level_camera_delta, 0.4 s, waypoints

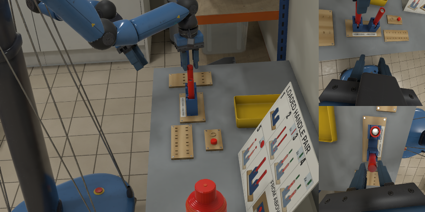R 37 917 1666, 0 100 0, -97 0 -23, 30. L -137 895 1659, 48 82 -31, -29 -19 -94, 36. Base. Camera 1075, -4 54 84, 100 8 0

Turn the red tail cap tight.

R500500500500397500500 L500500500 B500500500
